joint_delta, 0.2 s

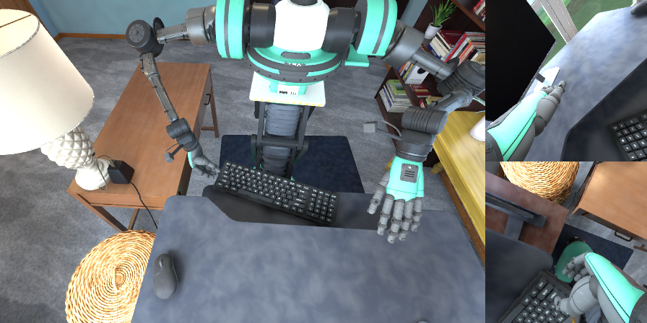R joints -9 82 -28 119 82 -47 127, 308 -244 208, 17 85 -50, -10 -49 -86, 44, tips 15 17 124, 21 76 126, 4 77 125, -13 77 121, -28 79 109. L joints 48 68 -45 122 56 -75 43, 460 246 408, -3 0 -100, -100 9 3, 28, tips 55 -104 74, 26 -141 101, 5 -153 102, -17 -145 97, -40 -123 85. Torso joints 441. Camera 782 -63 966, -58 -9 -81, -14 99 -1

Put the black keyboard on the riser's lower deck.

R583420481549326313650500t500500500i500500500m500500500l499500500 L501499500500499499501501t500500500i501497496m500500500r500500500l500500500
